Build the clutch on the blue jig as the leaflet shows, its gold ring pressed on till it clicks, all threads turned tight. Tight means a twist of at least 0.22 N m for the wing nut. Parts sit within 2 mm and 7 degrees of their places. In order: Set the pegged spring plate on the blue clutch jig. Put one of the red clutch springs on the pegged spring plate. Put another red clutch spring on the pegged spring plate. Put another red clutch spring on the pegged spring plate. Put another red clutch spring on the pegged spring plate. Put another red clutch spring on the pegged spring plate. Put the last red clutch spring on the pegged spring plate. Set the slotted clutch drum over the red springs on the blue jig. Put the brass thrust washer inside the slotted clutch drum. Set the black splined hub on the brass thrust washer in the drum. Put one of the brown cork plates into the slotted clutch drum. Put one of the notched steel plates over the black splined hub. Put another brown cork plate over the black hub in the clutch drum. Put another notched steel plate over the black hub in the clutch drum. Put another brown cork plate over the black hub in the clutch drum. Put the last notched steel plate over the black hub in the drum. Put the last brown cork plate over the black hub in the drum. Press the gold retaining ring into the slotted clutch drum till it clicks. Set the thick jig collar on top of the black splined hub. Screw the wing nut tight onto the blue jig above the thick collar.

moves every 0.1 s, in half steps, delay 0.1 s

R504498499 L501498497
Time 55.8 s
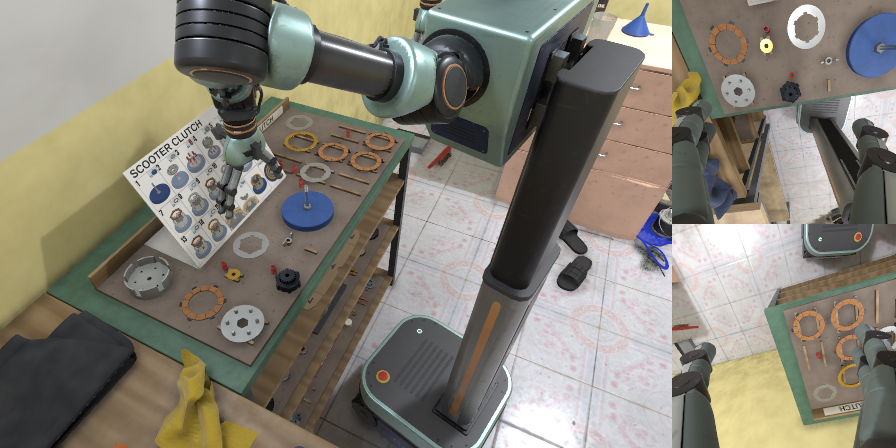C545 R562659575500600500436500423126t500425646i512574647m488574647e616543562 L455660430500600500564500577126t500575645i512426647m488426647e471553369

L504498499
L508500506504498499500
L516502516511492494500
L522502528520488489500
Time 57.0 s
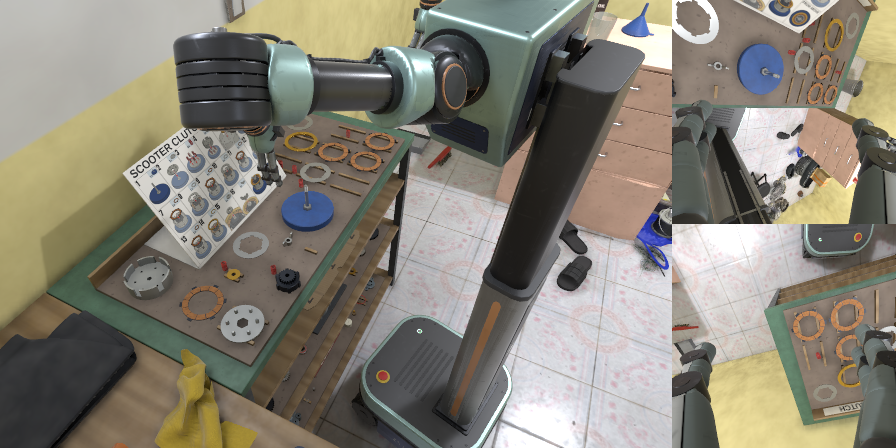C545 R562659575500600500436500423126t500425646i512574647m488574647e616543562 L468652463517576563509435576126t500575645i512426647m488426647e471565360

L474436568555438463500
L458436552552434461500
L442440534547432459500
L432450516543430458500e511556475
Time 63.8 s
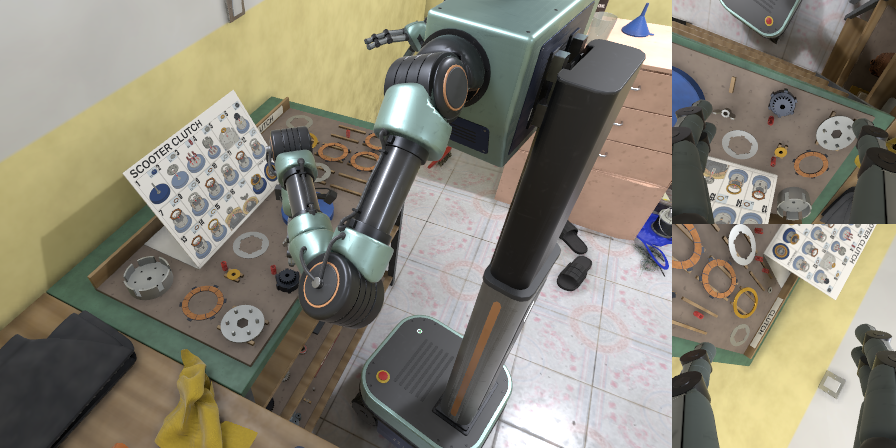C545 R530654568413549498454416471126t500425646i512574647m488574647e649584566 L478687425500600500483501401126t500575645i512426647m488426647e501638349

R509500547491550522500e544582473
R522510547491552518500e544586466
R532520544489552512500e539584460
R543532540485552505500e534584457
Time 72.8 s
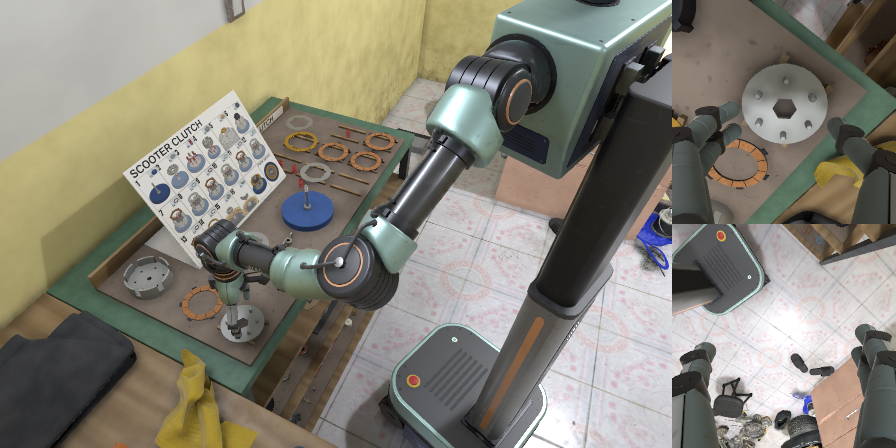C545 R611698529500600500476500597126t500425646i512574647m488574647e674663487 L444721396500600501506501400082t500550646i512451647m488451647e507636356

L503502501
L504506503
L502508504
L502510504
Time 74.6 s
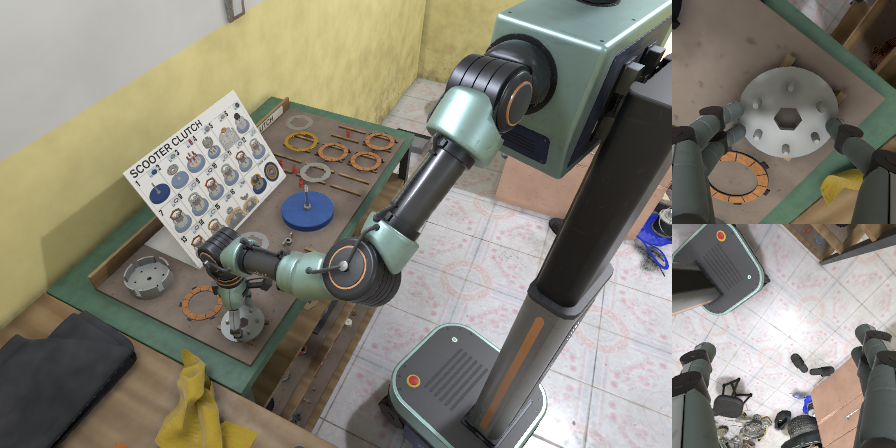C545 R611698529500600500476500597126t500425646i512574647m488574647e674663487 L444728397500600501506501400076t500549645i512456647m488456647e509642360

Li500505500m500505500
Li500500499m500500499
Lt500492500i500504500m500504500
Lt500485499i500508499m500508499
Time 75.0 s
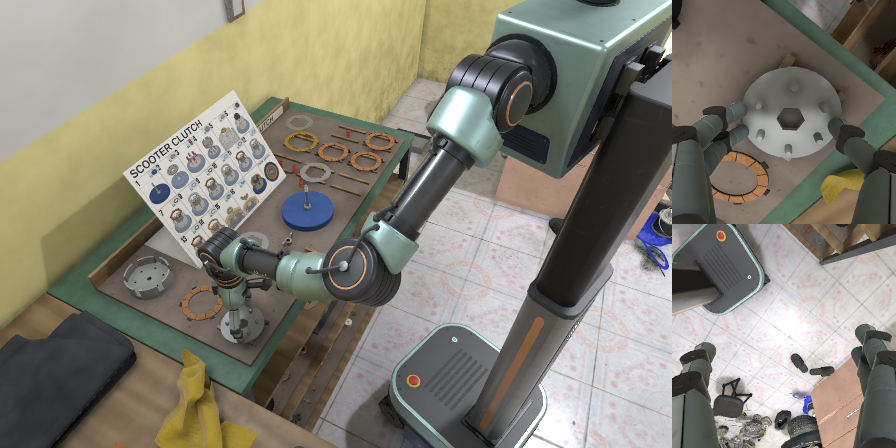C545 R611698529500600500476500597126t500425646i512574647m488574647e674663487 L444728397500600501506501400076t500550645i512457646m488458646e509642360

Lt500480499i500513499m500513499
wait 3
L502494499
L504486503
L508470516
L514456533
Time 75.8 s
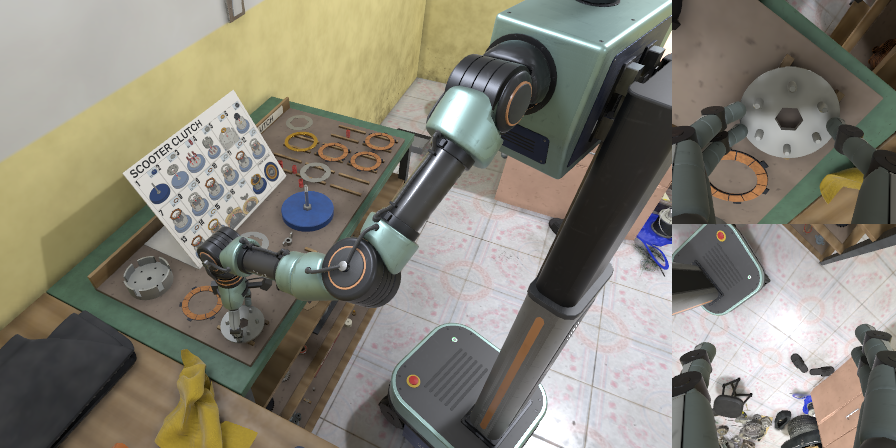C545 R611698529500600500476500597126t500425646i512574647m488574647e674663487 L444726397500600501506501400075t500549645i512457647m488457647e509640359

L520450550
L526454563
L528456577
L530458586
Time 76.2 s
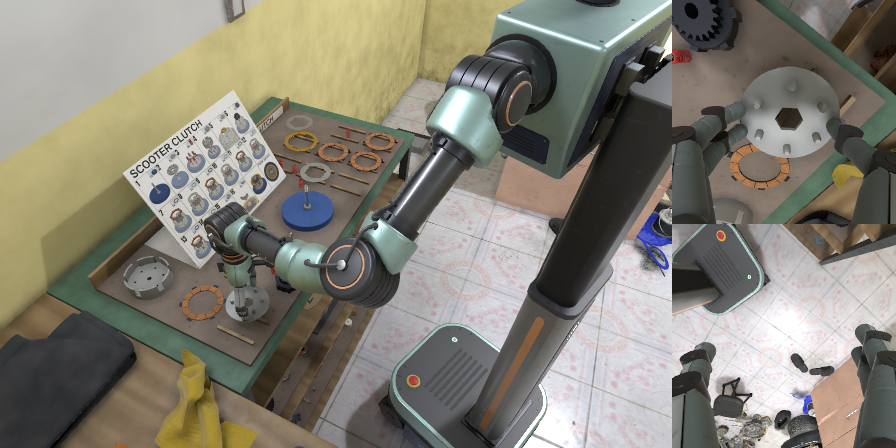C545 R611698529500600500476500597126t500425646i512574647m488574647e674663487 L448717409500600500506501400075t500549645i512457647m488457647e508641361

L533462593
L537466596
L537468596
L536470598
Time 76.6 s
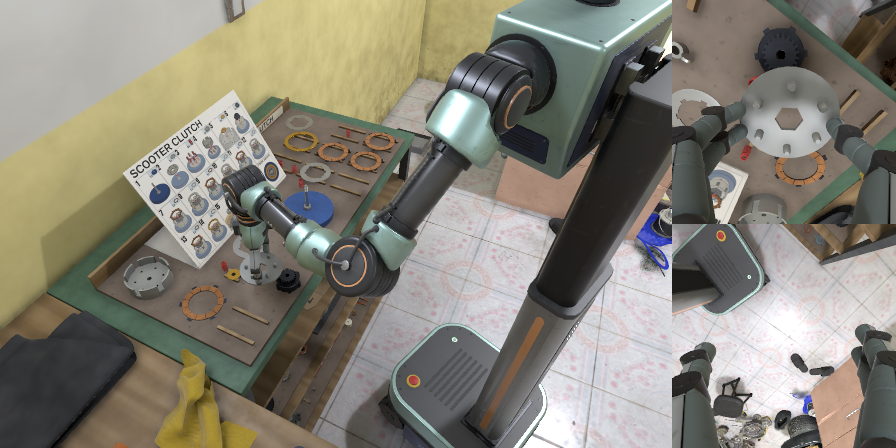C545 R611698529500600500476500597126t500425646i512574647m488574647e674663487 L455709429500600501506501400075t500549645i512457647m488457647e511652375

L536474598
L536478600
L537480602
L536482600
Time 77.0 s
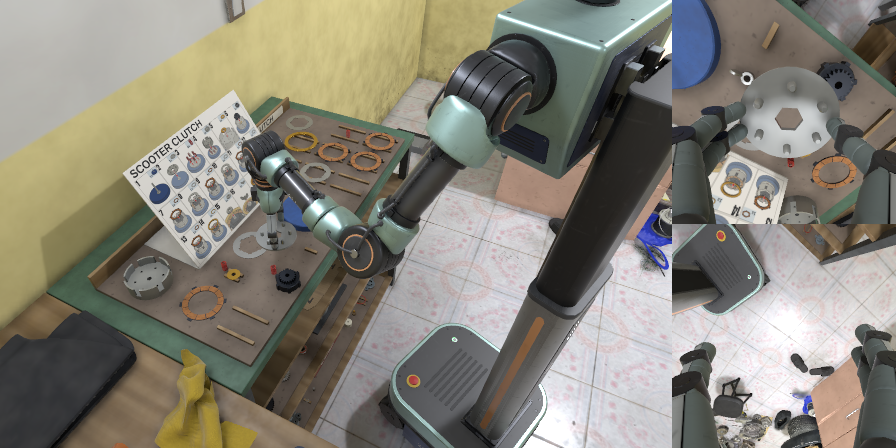C545 R611698529500600500476500597126t500425646i512574647m488574647e674663487 L463704451500600501506501400075t500549645i512457647m488457647e517661397

L536484598
L536486594
L534490590
L531492583
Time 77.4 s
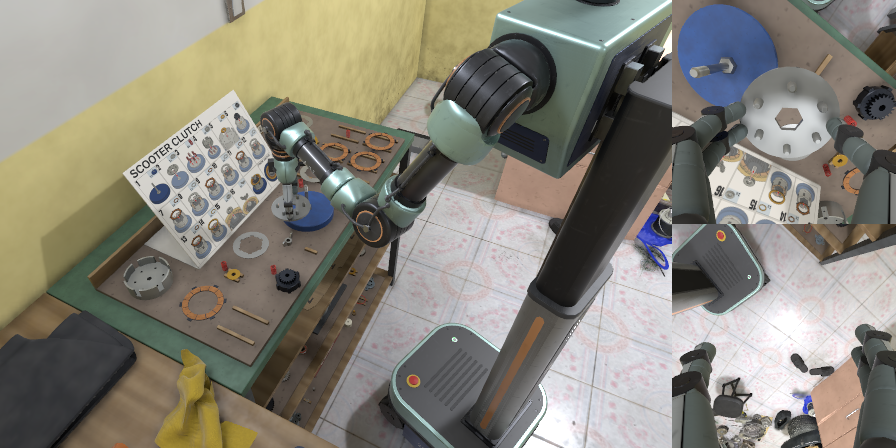C545 R611698529500600500476500597126t500425646i512574647m488574647e674663487 L471701473500600500506500400075t500549645i512457647m488457647e525662419

L526496569
L521498559
L515500541
L510502526
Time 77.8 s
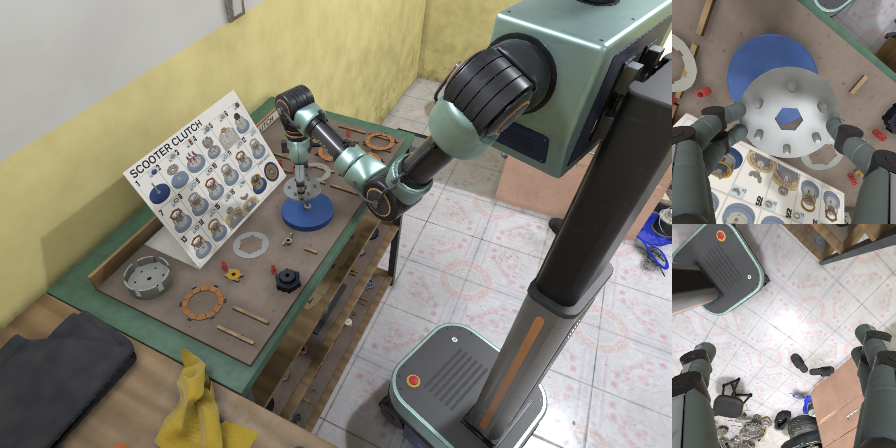C545 R611698529500600500476500597126t500425646i512574647m488574647e674663487 L476701488500600500506500400075t500549645i512457647m488457647e529660432

L507500510
L504498503
hold
hold
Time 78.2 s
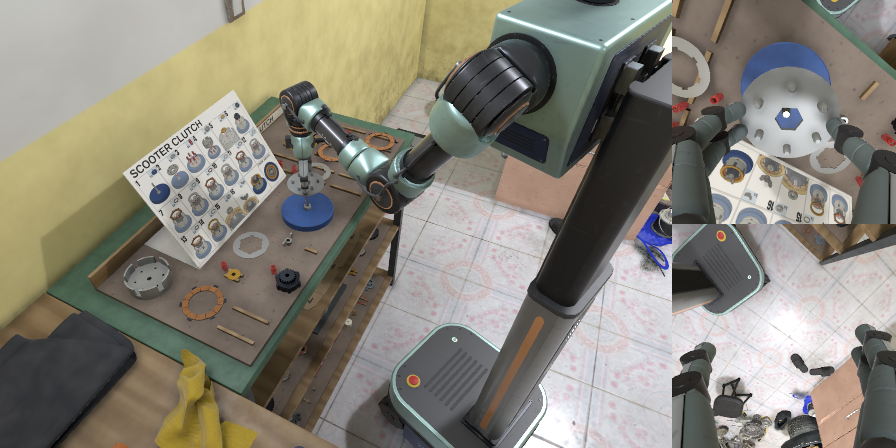C545 R611698529500600500476500597126t500425646i512574647m488574647e674663487 L477701490500600500506500400075t500549645i512457647m488457647e530660433

hold
L501498497
L500500496
hold
L500498496
hold
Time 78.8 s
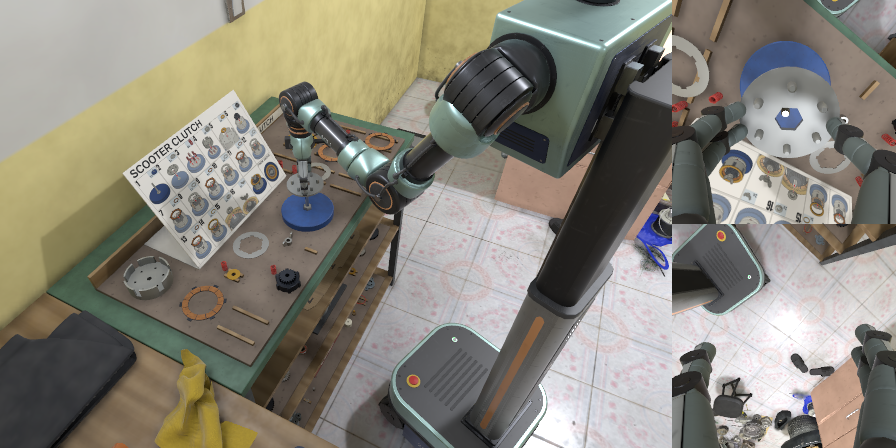C545 R611698529500600500476500597126t500425646i512574647m488574647e674663487 L477702490500600501506501400075t500549645i512457647m488457647e530660432

hold
L501498502
L502500504500498500500
L502500504
L502502504
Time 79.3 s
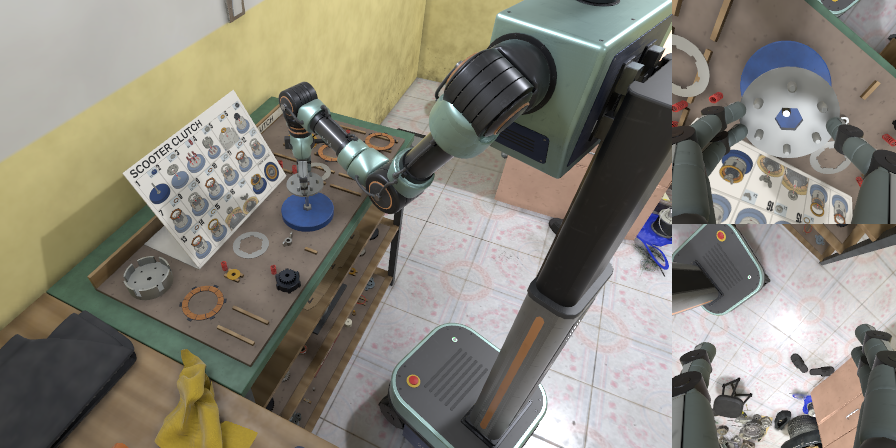C545 R611698529500600500476500597126t500425646i512574647m488574647e674663487 L477702490500600501507501400075t500549645i512457647m488457647e530660433

L503512501
L502526499
L501540497
L501550497
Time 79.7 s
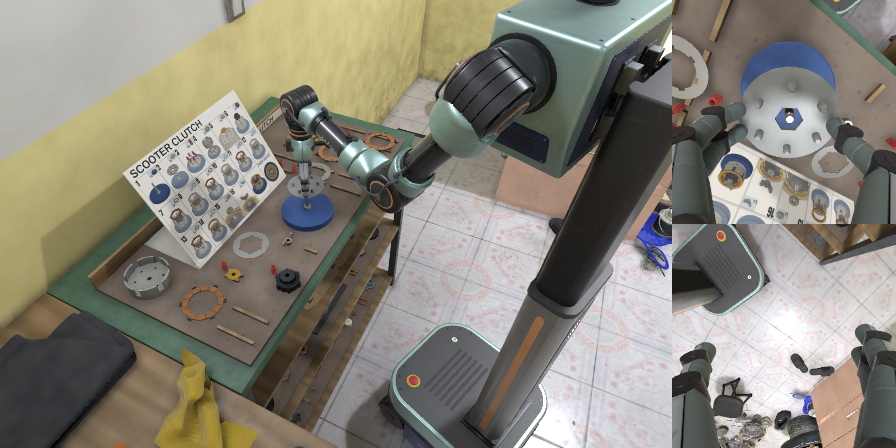C545 R611698529500600500476500597126t500425646i512574647m488574647e674663487 L477706491500600500507500400075t500549645i512457647m488457647e530660433

L501558497
L501558497
L501544497
L501528497
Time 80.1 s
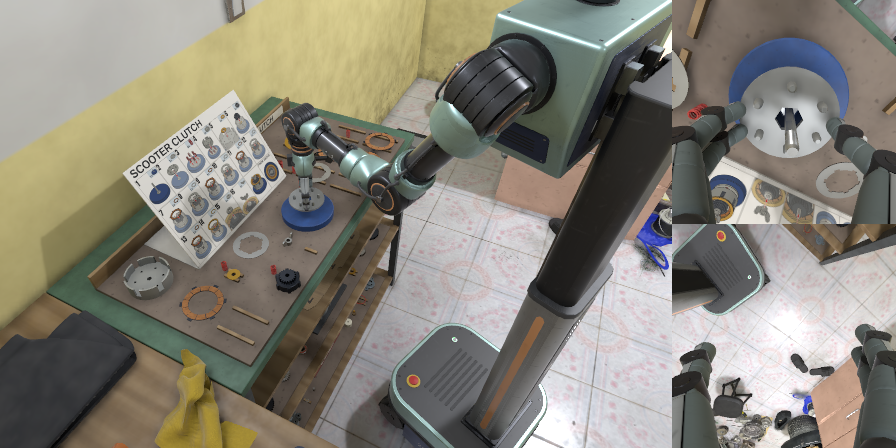C545 R611698529500600500476500597126t500425646i512574647m488574647e674663487 L477719491500600500507500400075t500549645i512457647m488457647e530660432

L501516497
L501512497
L502508499
L502506499m500513499
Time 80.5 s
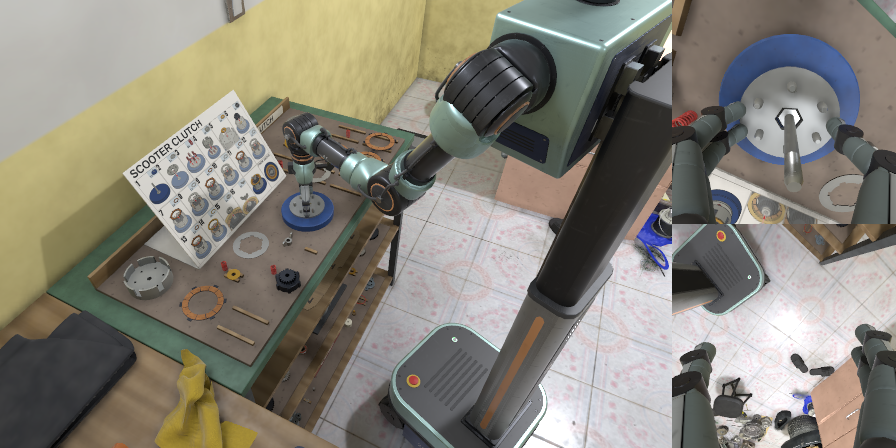C545 R611698529500600500476500597126t500425646i512574647m488574647e674663487 L477723491500600500507500400075t500549645i512457647m488457647e530660432

Lt500486499i500509499m500509499
Lt500494500i500501500m500501500
Lt500500501i500495500m500495500
Lt500501500i500494500m500494500
Li500493500m500493500
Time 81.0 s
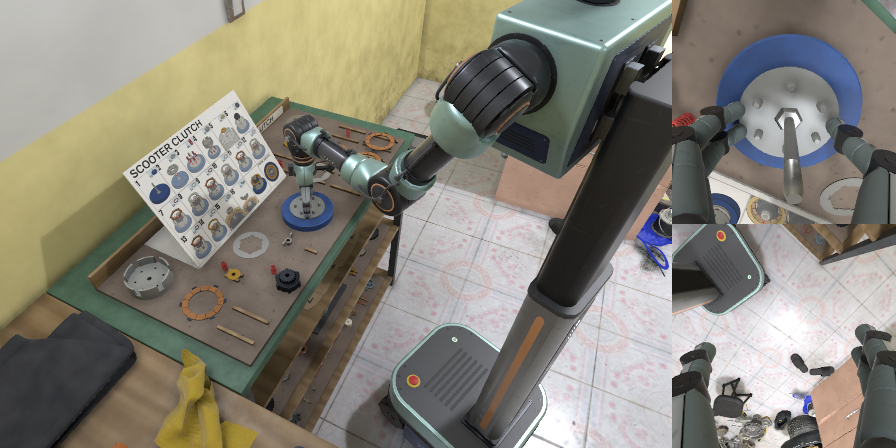C545 R611698529500600500476500597126t500425646i512574647m488574647e674663487 L477724491500600501507501400078t500549646i512454647m488454647e530660432

Li500497500m500497500
Lt500501500
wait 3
L501492497
L498486496
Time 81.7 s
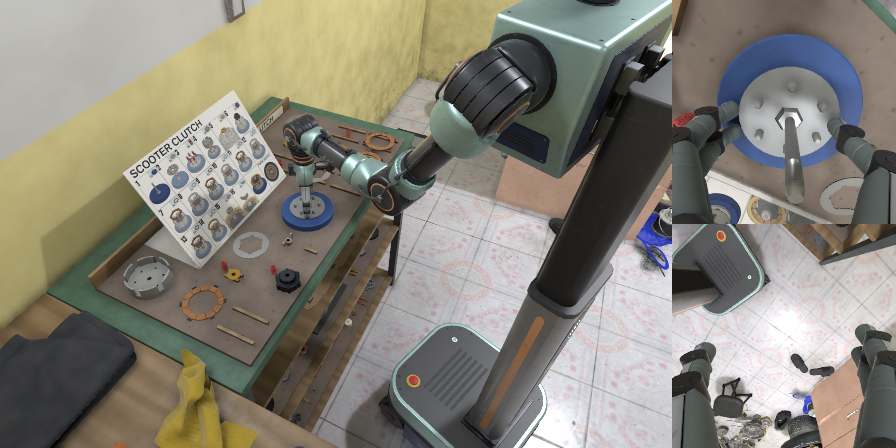C545 R611698529500600500476500597126t500425646i512574647m488574647e674663487 L477724491500600500507500400083t500550646i512451647m488451647e530660432

L489480485500502500500
L478478473500504500500t500495500i500504500m500504500
L471480458502506499500t500487500i500512500m500512500
L467484445503508501500t500488500
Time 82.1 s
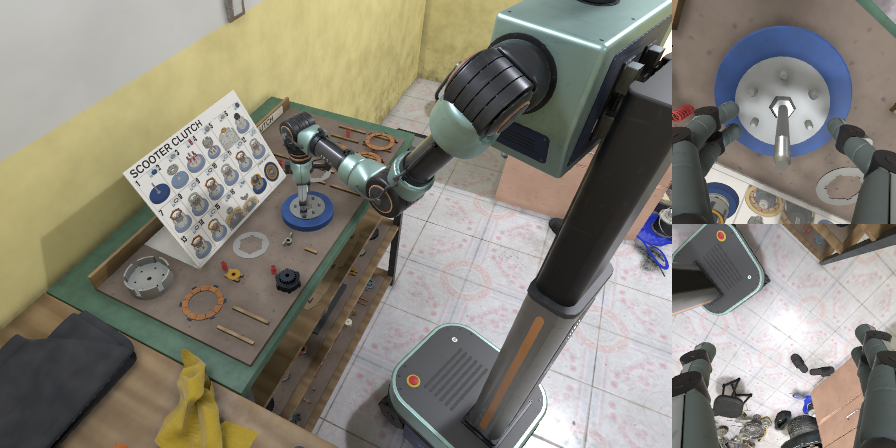C545 R611698529500600500476500597126t500425646i512574647m488574647e674663487 L474720488500600501505501400079t500548646i512452647m488453647e528661428

L465490430503512501500i500512500m500512500
L468494420502514499500t500493500i500512500m500512500
L470496410502514499500t500489500i500512500m500512500
L474498408502514499500t500488500i500512500m500512500
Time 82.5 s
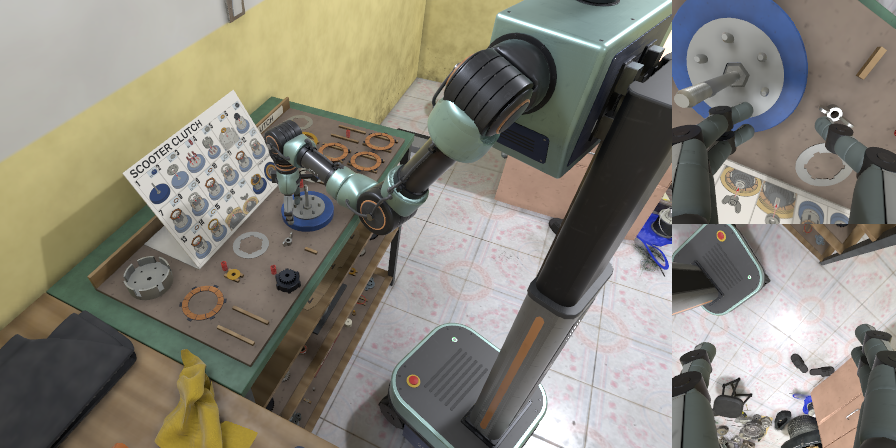C545 R611698529500600500476500597126t500425646i512574647m488574647e674663487 L467718474500600502497502400055t500537646i512465647m488465647e524662418

L477502405502514499500t500488500i500512500m500513500
L479504406503514501500t500487500i500513500m500512500
L482504407503514501500t500497499i500502499m500502499
L486504414502512499500t500492498i500506498m500506498
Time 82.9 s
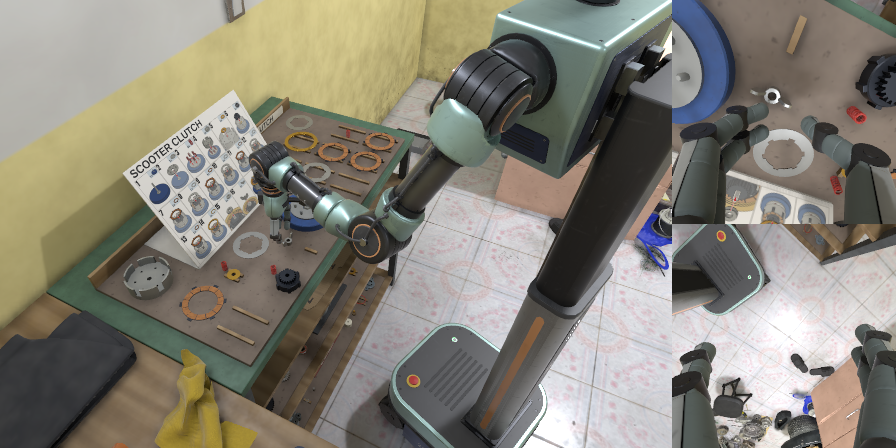C545 R611698529500600500476500597126t500425646i512574647m488574647e674663487 L461719454500600504487504401026t500523646i512480647m488480647e519662398

L490504423502510499500t500498500i500501500m500501500
L492504437502510499500t500493498i500506499m500506499
L496504453502508499500t500490497i500509498m500508498
L498502468t500500501i500500501m500500501
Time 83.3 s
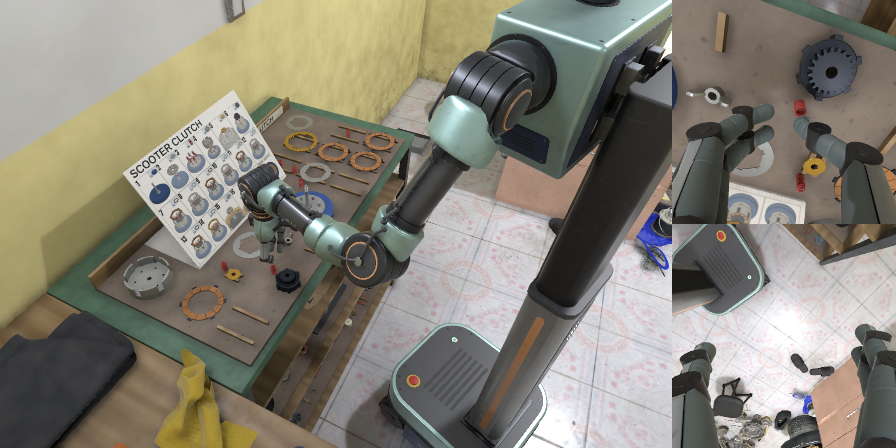C545 R611698529500600500476500597126t500425646i512574647m488574647e674663487 L458720436501600505477506403014t500516644i512485646m488485646e516656379

L501500484500502500500t500497499i500502499m500502499
Lt500504502i500497501m500497501
Li500498501
Lm500498501
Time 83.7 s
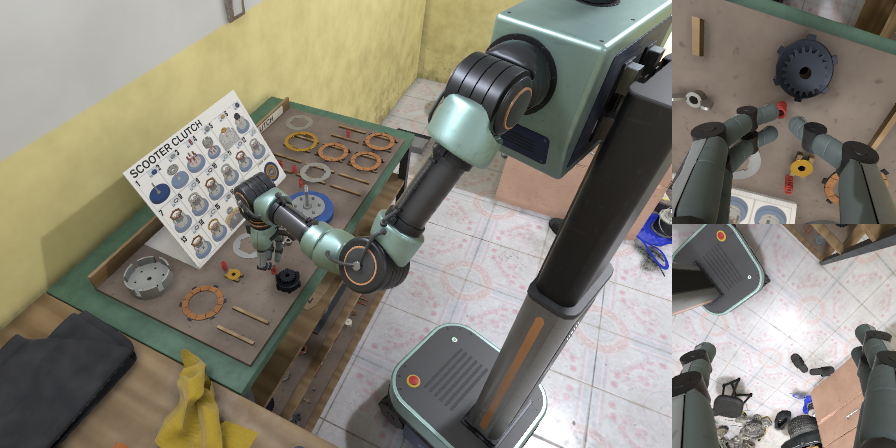C545 R611698529500600500476500597126t500425646i512574647m488574647e674663487 L458721434502600506476506403010t500514644i512487645m488487645e515655377

Lm500499501
L501498497
L502500499
L501504502
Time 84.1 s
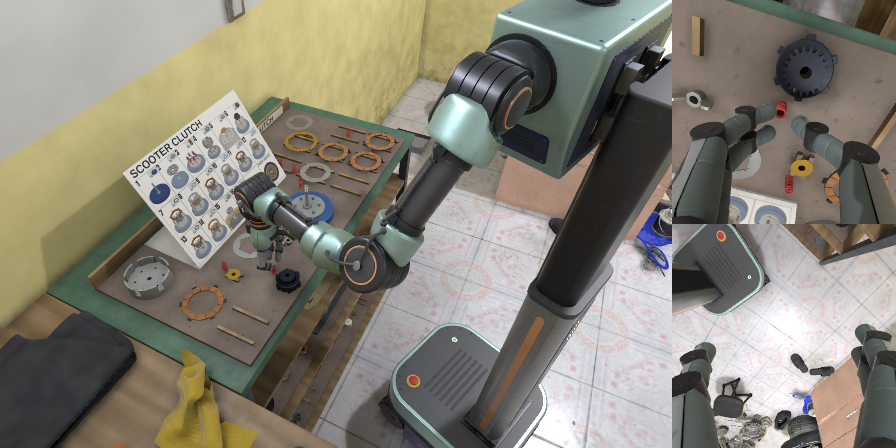C545 R611698529500600500476500597126t500425646i512574647m488574647e674663487 L458721433502600506476506403014t500516645i512485647m488485647e515655377

L500508504
L502508504
L503514501
L502528499
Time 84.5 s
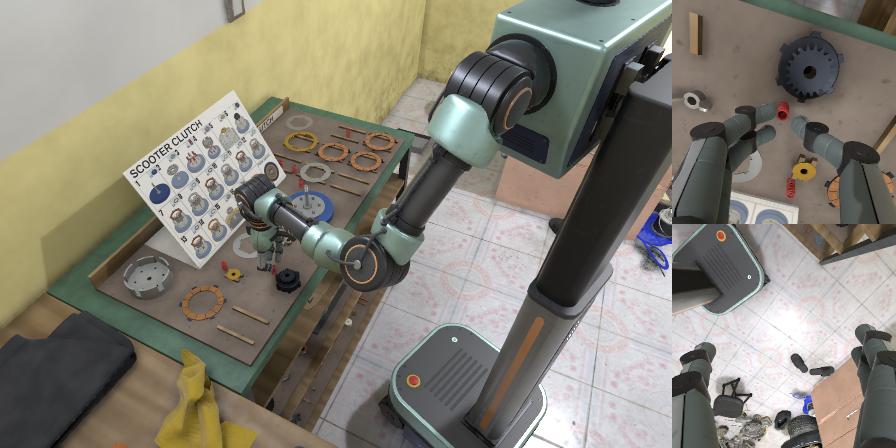C545 R611698529500600500476500597126t500425646i512574647m488574647e674663487 L458723434502600506476506403014t500516645i512485647m488485647e516657379

L502530499
L503516501
L502504499
hold
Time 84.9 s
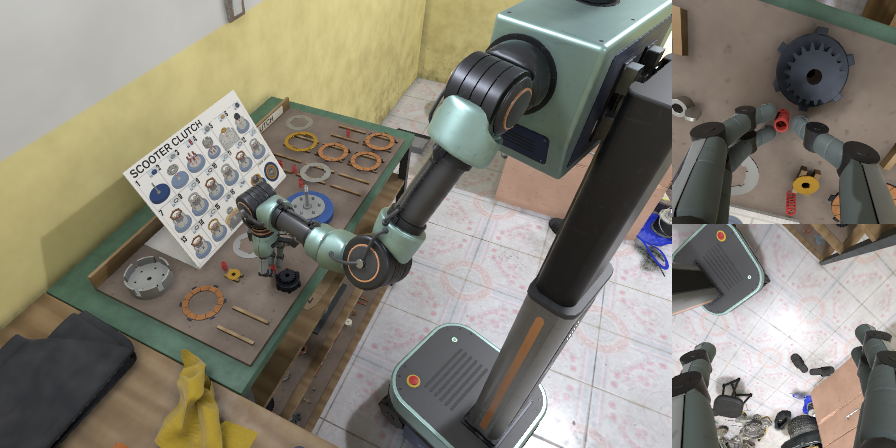C545 R611698529500600500476500597126t500425646i512574647m488574647e674663487 L458728434502600506476506403014t500516645i512485647m488485647e517658381

hold
Lt500497500i500504500m500504500
Lt500498499i500502499m500502499
Lt500495498i500505498m500505498
Lt500500501i500501500m500501500
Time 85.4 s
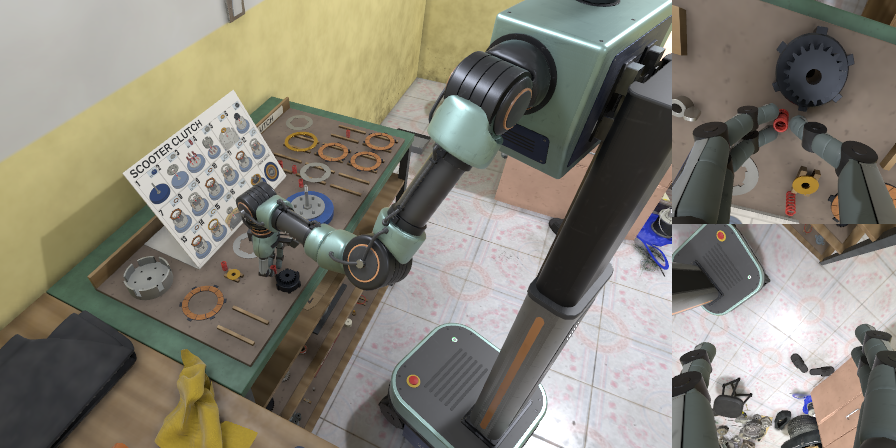C545 R611698529500600500476500597126t500425646i512574647m488574647e674663487 L458728434502600506476506403008t500513644i512488646m488488646e517658381

Lt500498500i500502500m500502500
Lt500495498i500504499m500504499
Lt500494497i500505498m500505498
Lt500495498
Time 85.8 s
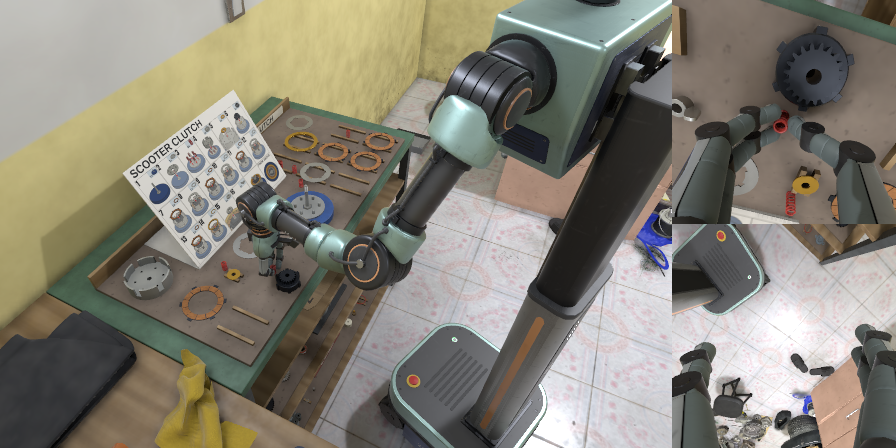C545 R611698529500600500476500597126t500425646i512574647m488574647e674663487 L458728434502600506476506403004t500511644i512490646m488490646e517658381

Li500504499m500504499
hold
hold
hold
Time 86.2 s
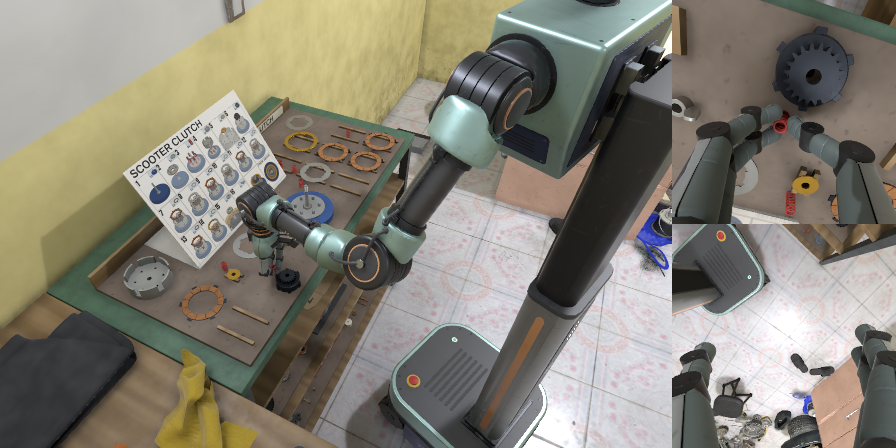C545 R611698529500600500476500597126t500425646i512574647m488574647e674663487 L458728434502600506476506403003t500511644i512490646m488491646e517658381

hold
L503498501
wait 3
L503492501
L504482503
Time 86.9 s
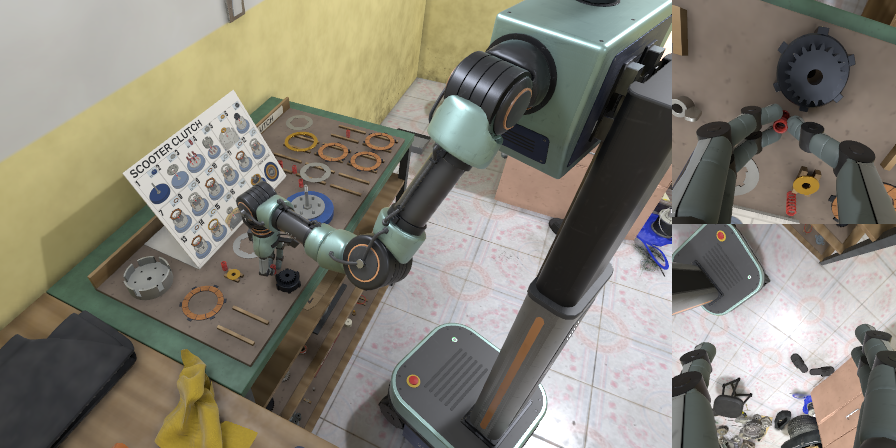C545 R611698529500600500476500597126t500425646i512574647m488574647e674663487 L458727435502600506476506403003t500511644i512490646m488491646e517658381

L511464510500498500500
L522448523500496500500
L532446536500494500500
L540452547500492500500
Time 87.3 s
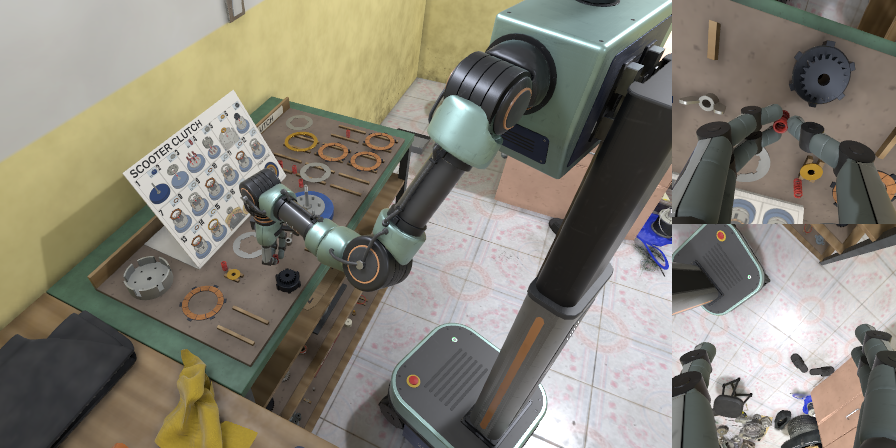C545 R611698529500600500476500597126t500425646i512574647m488574647e674663487 L462718440501600506479506402003t500511644i512490646m488491646e518658380

L545462556500490500500
L548470564500488500500
L551478571500488500500
L551484575500488500500
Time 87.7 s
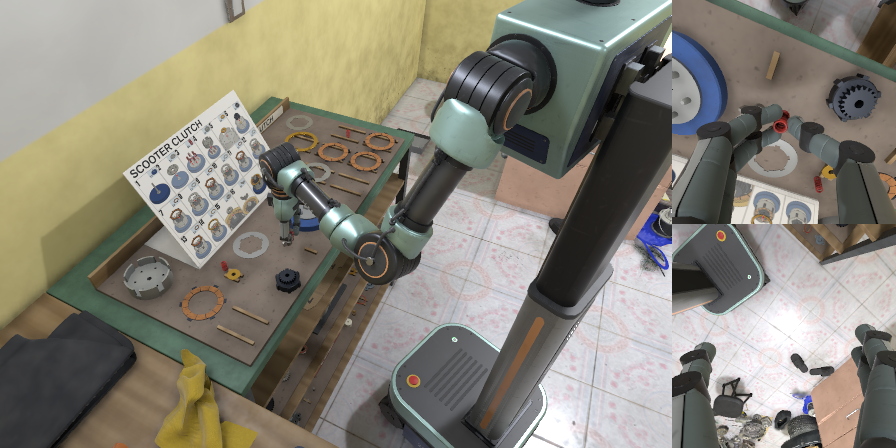C545 R611698529500600500476500597126t500425646i512574647m488574647e674663487 L472712453501600506487506401003t500511644i512490646m488491646e524664391

L550492578500486500500
L546496578500486500500
L542500580500486500500
L536504580500486500500
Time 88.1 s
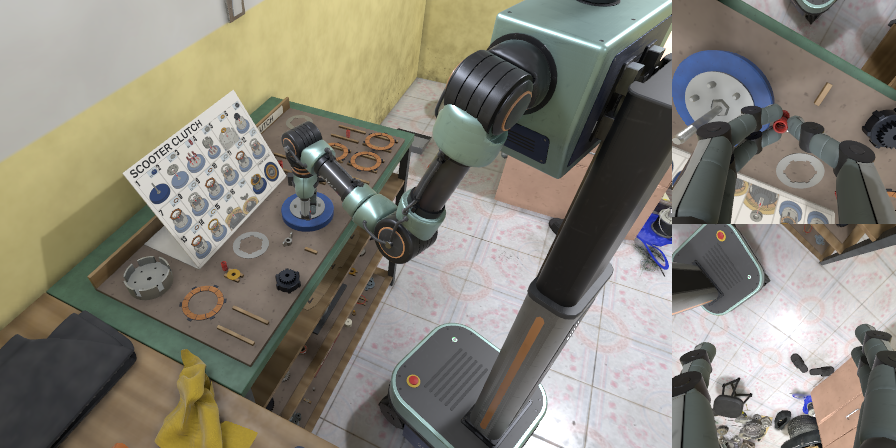C545 R611698529500600500476500597126t500425646i512574647m488574647e674663487 L482711470500600506497506400003t500511644i512490646m488491646e535667410

L526508578500486500500
L516510572500488500500
L504512564500488500500
L494514558500488500500
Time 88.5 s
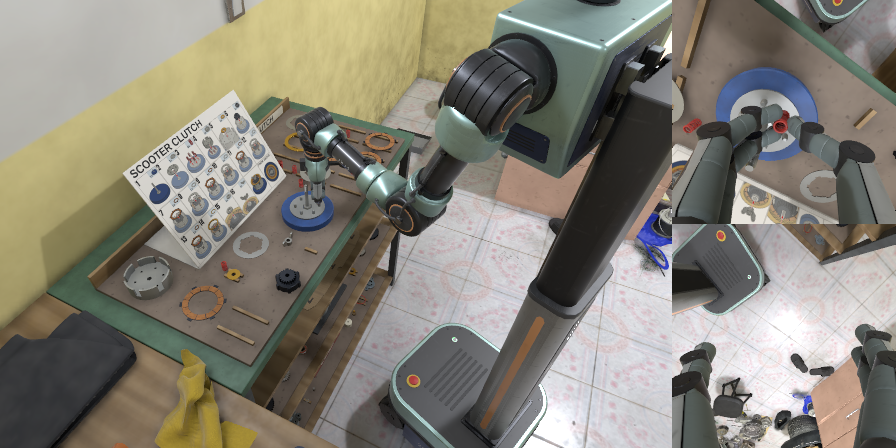C545 R611698529500600500476500597126t500425646i512574647m488574647e674663487 L486713487500600505507505400003t500511644i512490646m488491646e539665426

L486514549503490501500
L480512538503492501500
L482510526500492500500
L486506518
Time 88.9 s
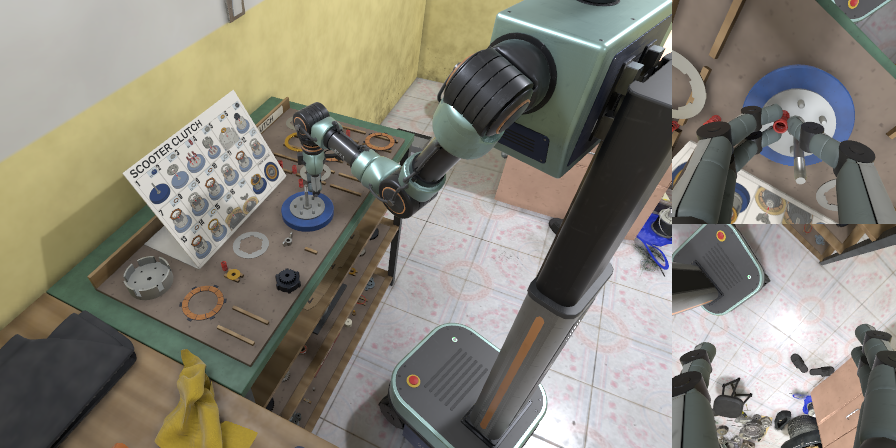C545 R611698529500600500476500597126t500425646i512574647m488574647e674663487 L483716495499600505513505401003t500511644i512490646m488491646e536662432

L493502508
hold
hold
hold
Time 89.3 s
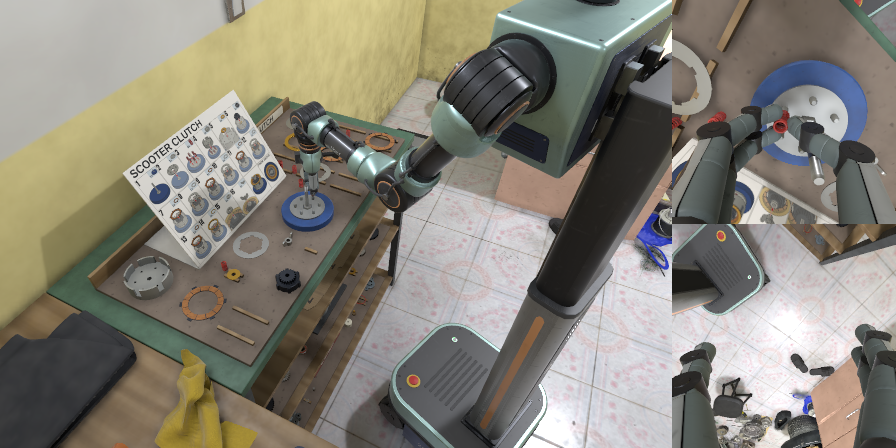C545 R611698529500600500476500597126t500425646i512574647m488574647e674663487 L481717497499600505515505401003t500511644i512490646m488491646e534660434

hold
hold
hold
L499498498
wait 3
L501502497
L503504496
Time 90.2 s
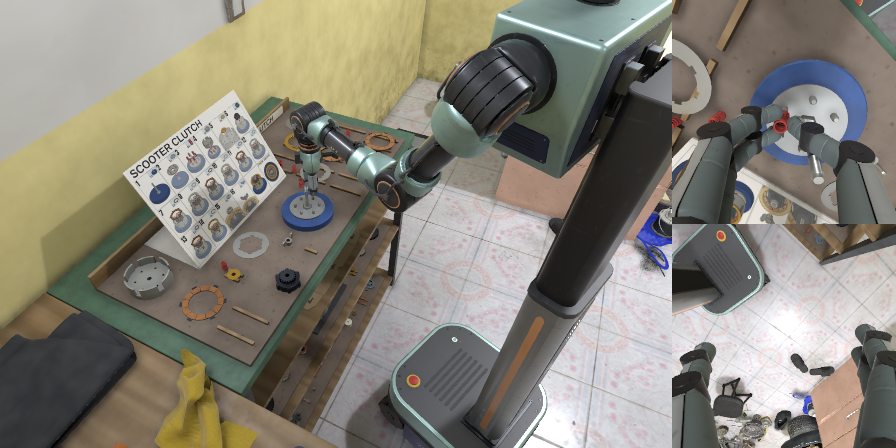C545 R611698529500600500476500597126t500425646i512574647m488574647e674663487 L481717497499600505515505401003t500511644i512490646m488491646e534660434

L503508496
L501510497
L501512497
L501510497
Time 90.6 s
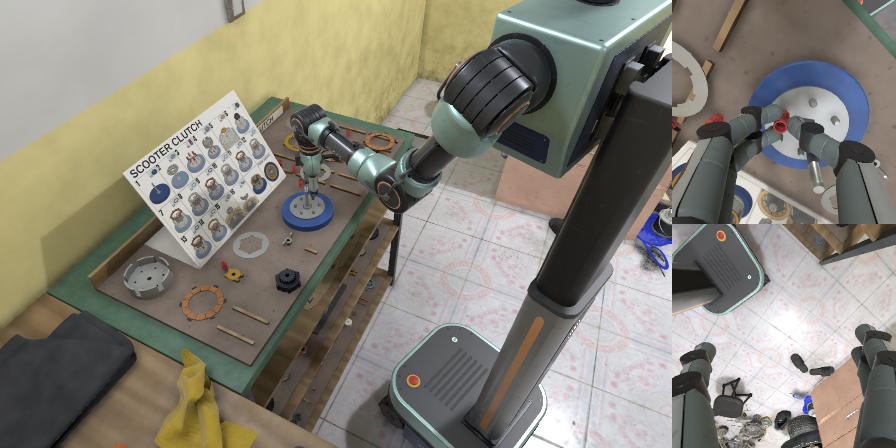C545 R611698529500600500476500597126t500425646i512574647m488574647e674663487 L481719497499600505515505401003t500511644i512490646m488491646e534661434

L501508497t500496499i500505498m500504498
L500504500t500497500i500503499m500503499
Lt500499500i500501500m500501500
L501498497t500500499i500499500m500499500
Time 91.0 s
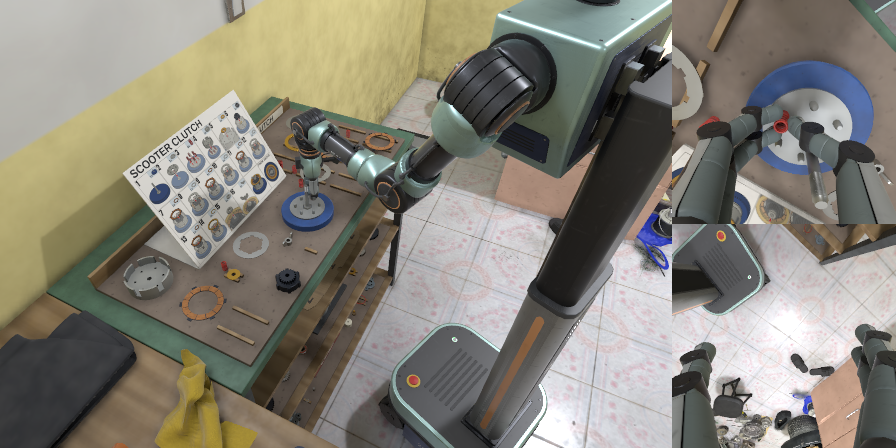C545 R611698529500600500476500597126t500425646i512574647m488574647e674663487 L481721497499600505515505401004t500511645i512491646m488491646e534660434

L501498497t500502499i500497500m500497500
Lt500503499i500497500m500497500
hold
Lt500501500i500497500m500497500
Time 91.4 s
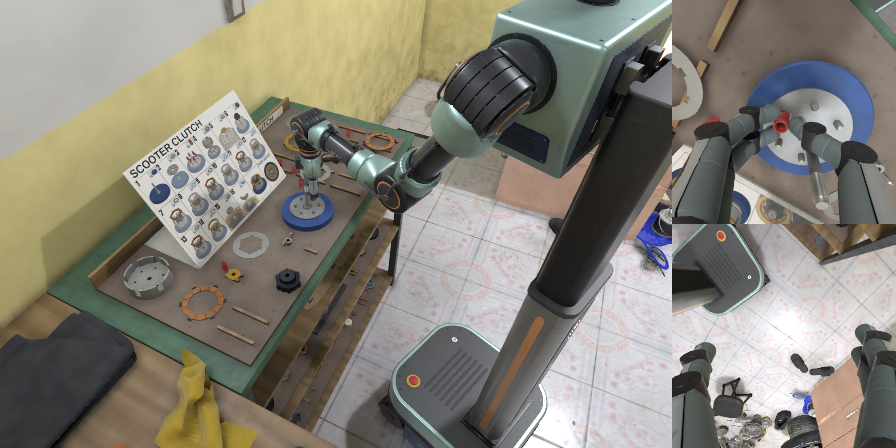C545 R611698529500600500476500597126t500425646i512574647m488574647e674663487 L481721497499600505515505401009t500514644i512488646m488488646e534660434

Lt500502501i500497500
Lm500497500
Lt500502501m500498501
Li500499501
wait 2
L501492497
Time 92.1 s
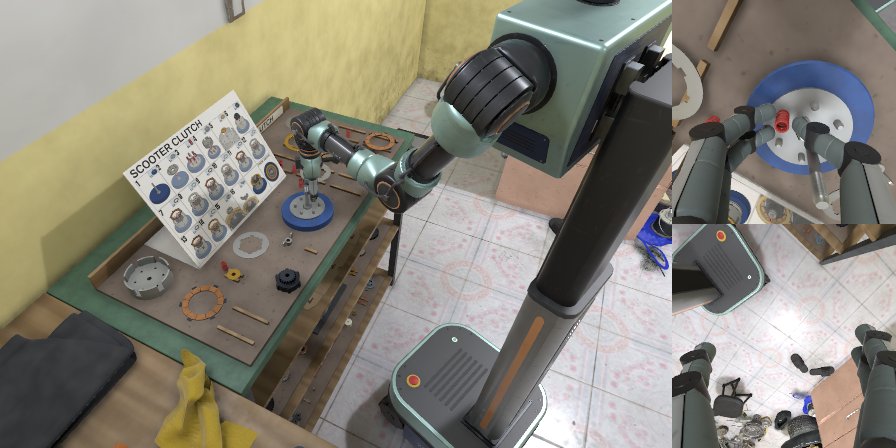C545 R611698529500600500476500597126t500425646i512574647m488574647e674663487 L481721497499600505515505401015t500516645i512484647m488484647e534660434

L501484497
L505466496500502500500
L508448489500504500500i500501500m500501500
L507438481500506500500
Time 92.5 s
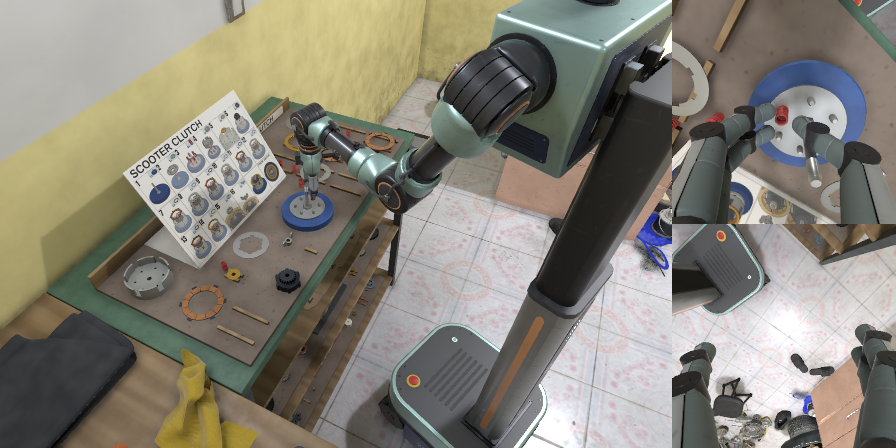C545 R611698529500600500476500597126t500425646i512574647m488574647e674663487 L482714496499600505513505401015t500516645i512484647m488484647e535661434

L502438472500508500500
L489442463500510500500
L476454454500510500500
L461470446499512498500
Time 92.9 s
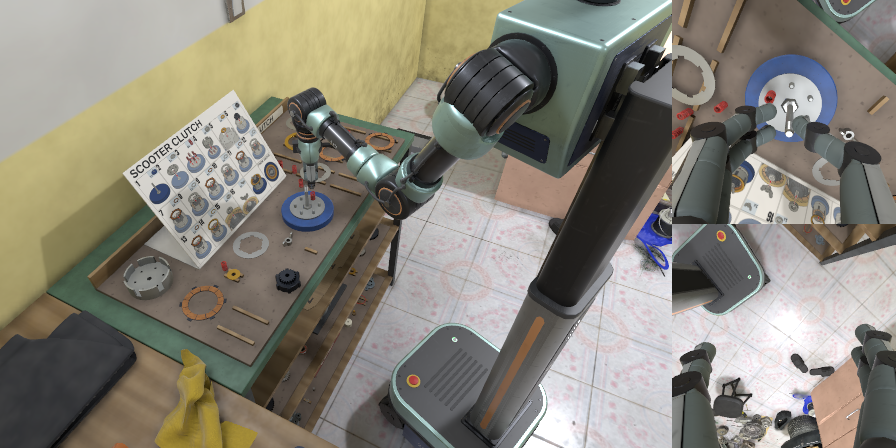C545 R611698529500600500476500597126t500425646i512574647m488574647e674663487 L479702489499600506506506400014t500516645i512485647m488485647e533662429

L449482435499514498500
L440494429500516500500
L433506425500516500500
L429514425500516500500
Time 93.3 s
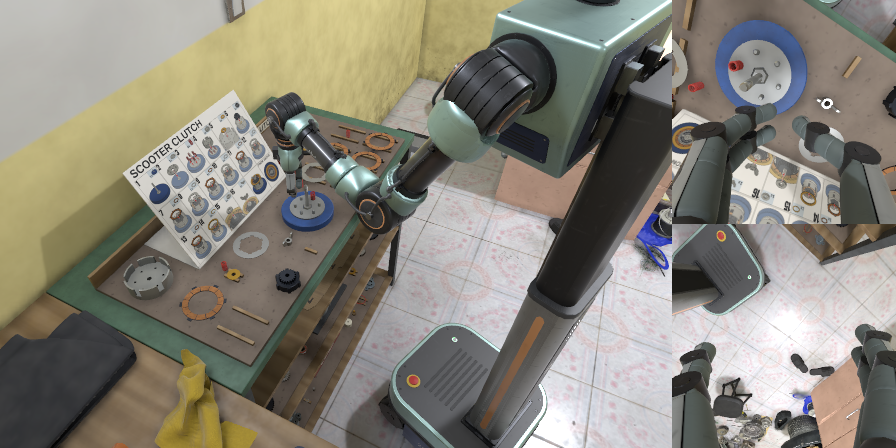C545 R611698529500600500476500597126t500425646i512574647m488574647e674663487 L468701477500600505496505400014t500516645i512485647m488485647e524662420

L430520427500516500500
L426526424500516500500
L428530428500514500500
L430532432501514502500
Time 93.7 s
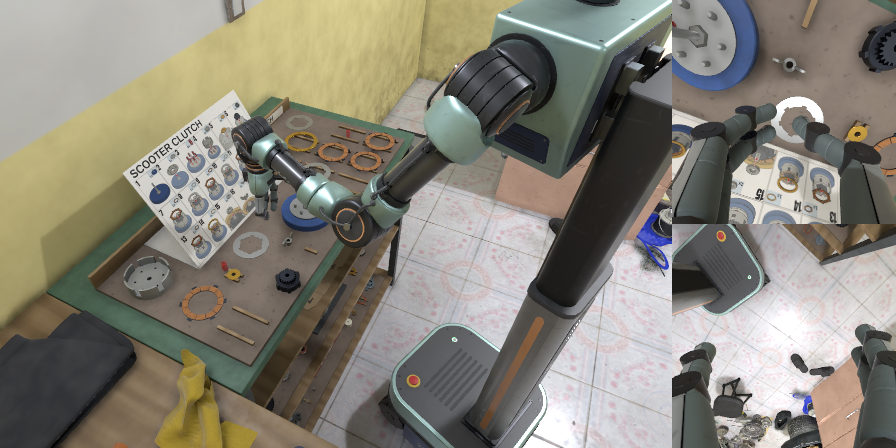C545 R611698529500600500476500597126t500425646i512574647m488574647e674663487 L450707459502600505483505402014t500516645i512485647m488485647e510656404

L429534430501514502500
L431536433501514502500
L436534440500512500500
L443532445500510500500
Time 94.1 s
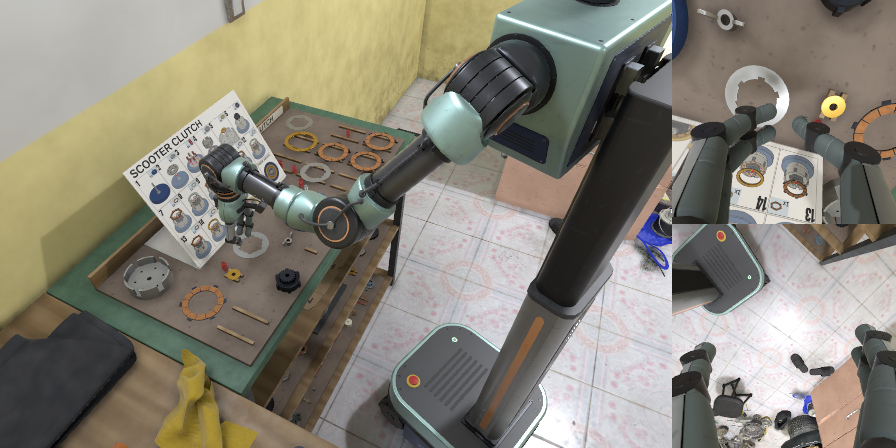C545 R611698529500600500476500597126t500425646i512574647m488574647e674663487 L435715445502600506473506404014t500516645i512485647m488485647e501650401

L454528453501508502500
L467520467499506503500
L477512475
L490504489
